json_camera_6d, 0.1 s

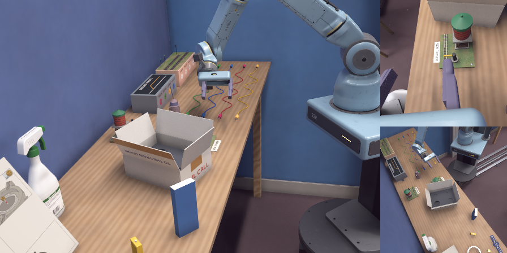R 50 -100 1366, -9 82 -57, -99 1 16, 72. Base. Camera 642, -8 -90 -44
{"arm": {"position": [0.050, -0.100, 1.366], "rotation": [-0.141, -0.579, -0.803, -0.986, 0.011, 0.165], "gripper": 0.072}, "base": [0.000, 0.000, 0.000]}

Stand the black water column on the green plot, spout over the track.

{"done": true}
